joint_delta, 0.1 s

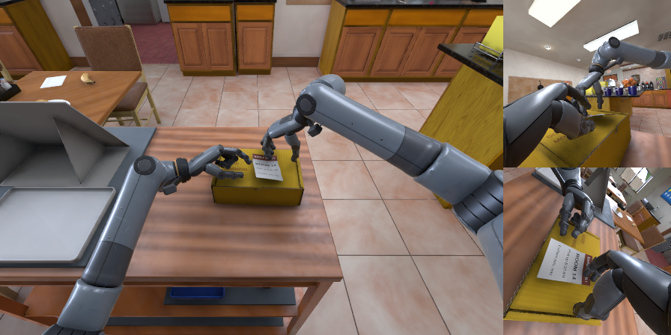R joints 60 47 -50 91 82 -70 -19, 629 -88 950, -2 -13 -99, 37 92 -13, 54, tips 17 11 124, 27 81 125, 6 82 124, -16 83 121. L joints 14 17 -6 104 90 -60 -25, 561 31 954, -4 -84 -55, -64 44 -63, 7, tips 18 -39 123, 27 -80 125, 6 -45 65, -14 -43 58. Torso joints 640. Base. Head 0 45. Camera 130 0 1398, 71 0 -71, 0 -100 0

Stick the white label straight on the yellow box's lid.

R500497495495497498499502t500500500i500502501m500500500r500500500 L488470490501500529496501t500501500i500500500m500500500r500500499 B500500500
